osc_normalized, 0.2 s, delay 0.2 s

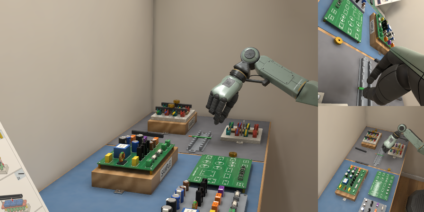R 650 -63 942, 25 -9 -96, 41 91 2, 2, tips 20 41 149, 21 72 150, 8 53 90, -13 48 80. Base. Camera 399 1483 1320, 30 -93 -21, -95 -31 2

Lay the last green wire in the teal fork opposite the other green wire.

[0.023, 0.010, -0.063, -0.008, 0.018, 0.182, 0.95, 0.000, 0.000, 0.000, 0.000, 0.000, 0.000, 0.000, 0.000, 0.000, 0.000, 0.000, 0.000, 0.000, 0.000, 0.000]
